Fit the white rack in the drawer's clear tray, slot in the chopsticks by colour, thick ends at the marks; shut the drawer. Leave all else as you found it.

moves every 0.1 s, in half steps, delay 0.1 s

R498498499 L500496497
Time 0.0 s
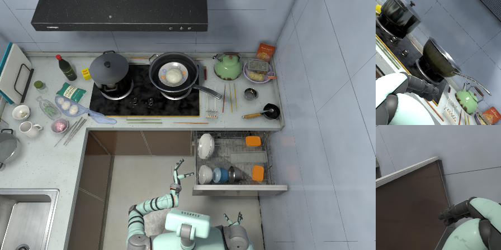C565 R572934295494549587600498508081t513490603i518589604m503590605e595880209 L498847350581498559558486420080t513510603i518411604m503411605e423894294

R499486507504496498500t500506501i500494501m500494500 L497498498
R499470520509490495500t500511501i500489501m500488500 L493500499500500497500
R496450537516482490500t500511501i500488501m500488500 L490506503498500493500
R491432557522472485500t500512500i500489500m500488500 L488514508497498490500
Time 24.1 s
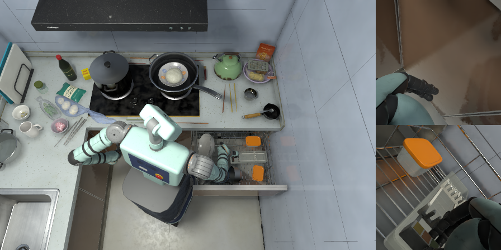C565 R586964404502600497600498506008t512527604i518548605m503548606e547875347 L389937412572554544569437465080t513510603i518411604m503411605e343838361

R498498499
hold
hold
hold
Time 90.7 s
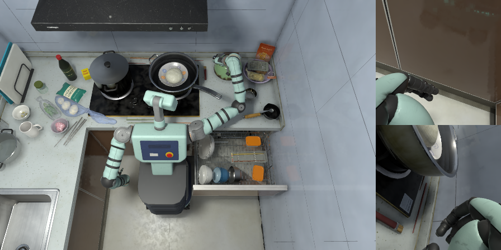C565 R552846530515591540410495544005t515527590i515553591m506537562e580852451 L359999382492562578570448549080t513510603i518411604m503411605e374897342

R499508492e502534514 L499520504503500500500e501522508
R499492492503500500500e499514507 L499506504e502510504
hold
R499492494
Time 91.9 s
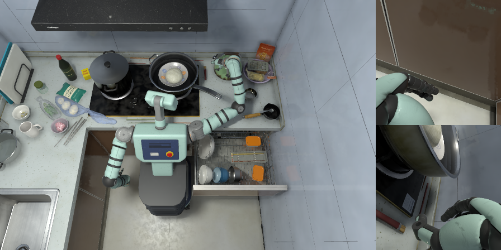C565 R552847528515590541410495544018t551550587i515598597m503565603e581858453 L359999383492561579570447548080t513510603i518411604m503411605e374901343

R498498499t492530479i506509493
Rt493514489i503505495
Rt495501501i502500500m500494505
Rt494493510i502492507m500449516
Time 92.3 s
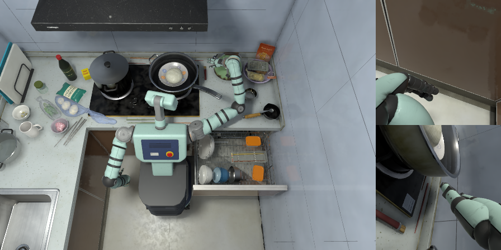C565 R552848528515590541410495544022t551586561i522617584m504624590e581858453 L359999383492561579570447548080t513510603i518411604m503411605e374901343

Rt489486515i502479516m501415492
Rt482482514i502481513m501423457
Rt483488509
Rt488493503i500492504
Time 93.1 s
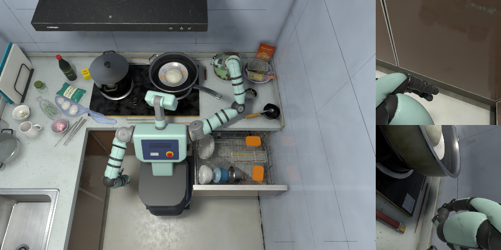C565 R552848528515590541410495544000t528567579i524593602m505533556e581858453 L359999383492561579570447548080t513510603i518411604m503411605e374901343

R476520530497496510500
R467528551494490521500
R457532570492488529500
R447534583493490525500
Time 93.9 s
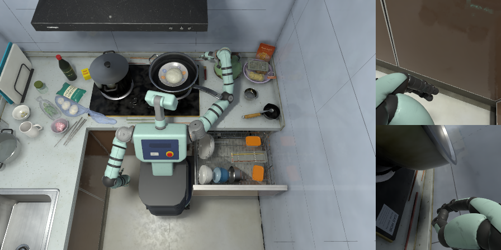C565 R531863557495594535409481537000t528566579i524592602m505534554e565867475 L359999383492561579570447548080t513510603i518411604m503411605e374901343

R419562566508506483500
R424566557
R433566546
R445558533
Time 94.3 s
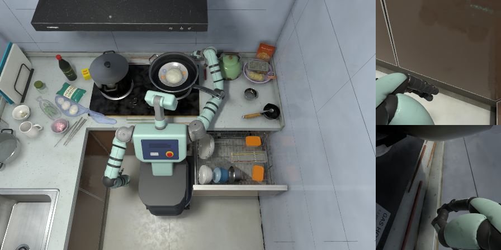C565 R514878571504592538409488539000t528566579i524592602m505534554e552872485 L359999383492561579570447548080t513510603i518411604m503411605e374901343

R458544523
R472530513
R484518508
R493506502
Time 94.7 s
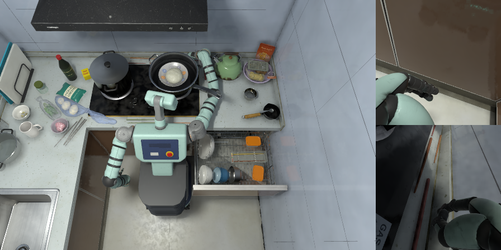C565 R506887576504592539409488539000t528566579i524592602m505534554e545877488 L359999383492561579570447548080t513510603i518411604m503411605e374901343

hold
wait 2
R500496497
Re506492499
Re511482499
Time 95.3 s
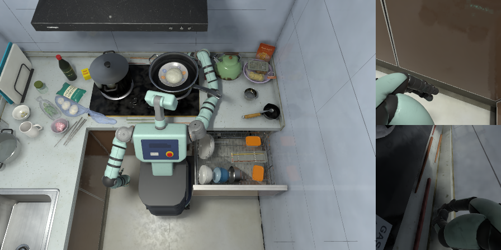C565 R505888577504592539409487539000t528566579i524592602m505534554e544878489 L359999383492561579570447548080t513510603i518411604m503411605e374901343

Re510478497
hold
Re501490498
hold
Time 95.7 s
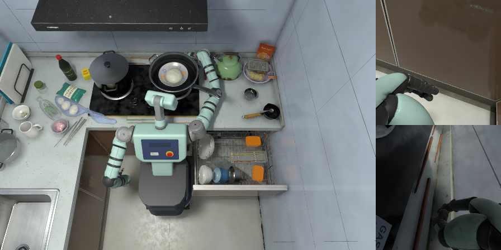C565 R506888577504592539409488539000t528566579i524592602m505534554e547874488 L359999383492561579570447548080t513510603i518411604m503411605e374901343

hold
hold
R501506498
R502518497
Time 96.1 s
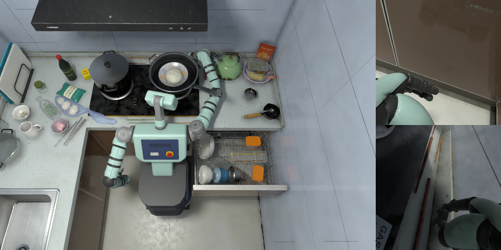C565 R506888577504592539409487539000t528566579i524592602m505534554e548873487 L359999383492561579570447548080t513510603i518411604m503411605e374901343

R502520497
R501516498
R500512497
R500508497
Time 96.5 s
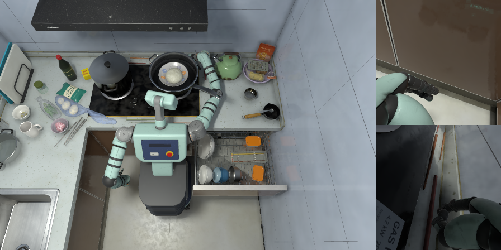C565 R506893577504592539409488539000t528566579i524592602m505534554e549875487 L359999383492561579570447548080t513510603i518411604m503411605e374901343

R500504497
R500504497
hold
hold
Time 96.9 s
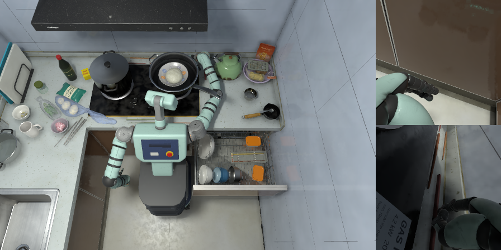C565 R506894577504592539409487539000t528566579i524592602m505534554e549877487 L359999383492561579570447548080t513510603i518411604m503411605e374901343

hold
R505500497501504498500
R512500494501508496500i501499500
R523498490499514494500
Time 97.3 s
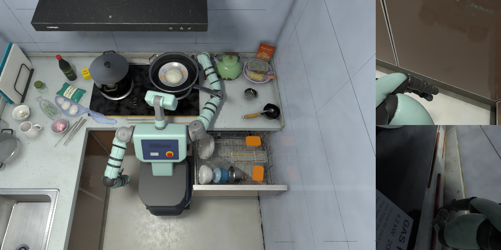C565 R507895576505592539410487541000t528566579i524594601m505534554e550877486 L359999383492561579570447548080t513510603i518411604m503411605e374901343

R531498487499518494500
R537496486499520494500i501496501
R537496486499520494500
R537498486501520493500i500496502
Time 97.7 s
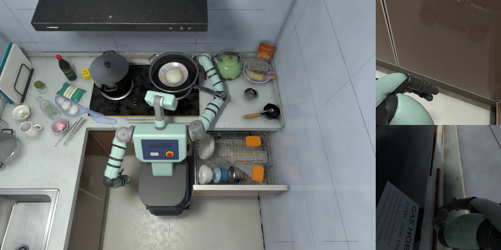C565 R514894574513591538416490553000t528566579i525595601m505534554e555876483 L359999383492561579570447548080t513510603i518411604m503411605e374901343

R537498486501520493500i500496502
R537496486498522493500
R537496486498522493500i500493502
R534498486499520494500i500493503
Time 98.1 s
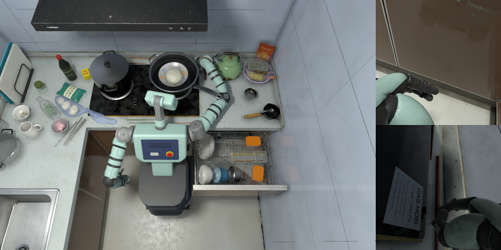C565 R522894571523591535425494566000t528566579i524595601m505534554e561874479 L359999383492561579570447548080t513510603i518411604m503411605e374901343

R530498488499516494500i500493502
R522498492499512494500i500494502
R514498496498508496500
R505490497
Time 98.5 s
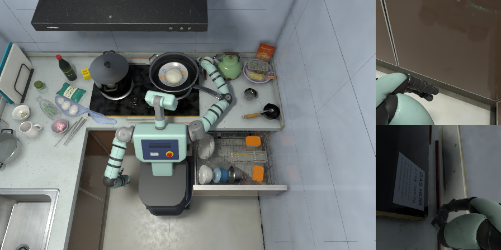C565 R528894569530590532433496574000t528566579i524588603m505534554e564873476 L359999383492561579570447548080t513510603i518411604m503411605e374901343

R501480496i500503499
R500474497i500504499
R500472497i500504499
R500472497
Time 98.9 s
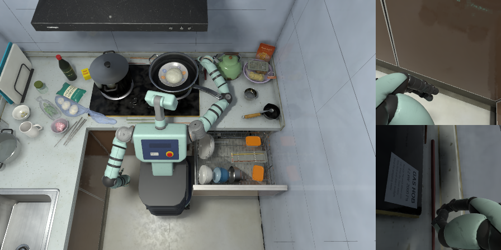C565 R528890569530590532433497574000t528566579i524591602m505534554e564871477 L359999383492561579570447548080t513510603i518411604m503411605e374901343

R500476497
R498484499
hold
hold
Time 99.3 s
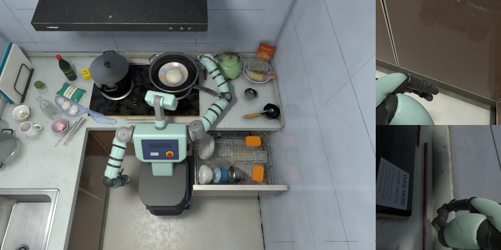C565 R528886569531590532433497574000t528566579i524592602m505534554e563869477 L359999383492561579570447548080t513510603i518411604m503411605e374901343

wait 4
R500498497
hold
hold
R483502502498496512500
R467508507498490522500
R463510508497488523500
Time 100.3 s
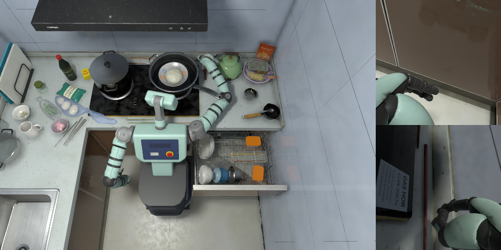C565 R527887569527591531432495573000t528566579i524592602m505534554e563870478 L359999383492561579570447548080t513510603i518411604m503411605e374901343

R463510508496488525500
R463510508497488526500
R467512507497490523500
R479516504499494514500
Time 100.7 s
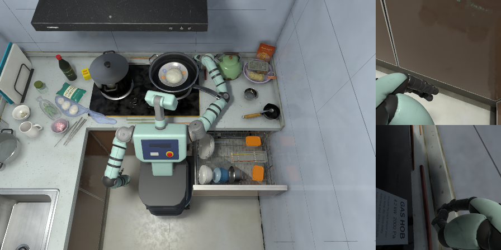C565 R518890571506595530428484567000t528566579i524592602m505534554e560874480 L359999383492561579570447548080t513510603i518411604m503411605e374901343

R493520499
R498514499
R500508497
R500506497
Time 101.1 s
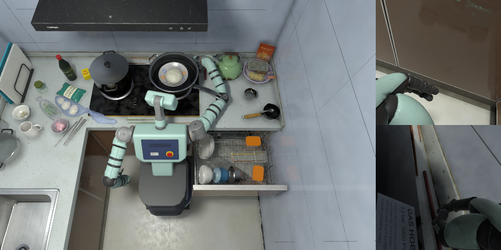C565 R515895572500596530427479565000t528566579i524592602m505534554e559878481 L359999383492561579570447548080t513510603i518411604m503411605e374901343

R501504498
hold
hold
R498500499498498499500
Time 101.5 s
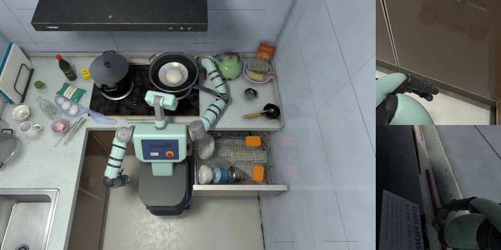C565 R515896572499595530427479565000t528566579i524593602m505534554e559878480 L359999383492561579570447548080t513510603i518411604m503411605e374901343

R498502499
hold
Ri500498501
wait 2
R505502497498504499500
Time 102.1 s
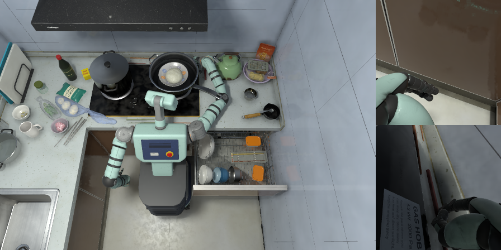C565 R515896572499596529427479565000t528566579i524594602m505534554e559879480 L359999383492561579570447548080t513510603i518411604m503411605e374901343

R512502494498510499500e509492495
R522502492498514499500i501497501
R527500488498518499500i500495501
R531500487498522499500i500494502
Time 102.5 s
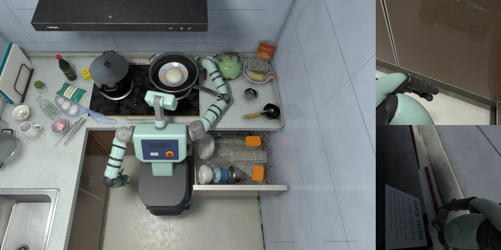C565 R518896571501596529432479571000t528566579i525596601m505534554e562877479 L359999383492561579570447548080t513510603i518411604m503411605e374901343

R532500485498524499500i499494502
R531502487499522502500
R527502488499520502500i499494502
R520500491498514499500i499494502
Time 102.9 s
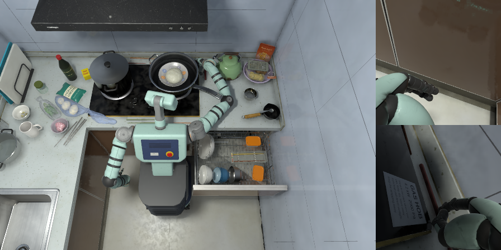C565 R524897568505596528445479581000t528566579i525594601m505534554e567876474 L359999383492561579570447548080t513510603i518411604m503411605e374901343

R513500493498508499500i499494502
R508494496498504499500i499494502
R504484498i499494502
R501476498i499494502
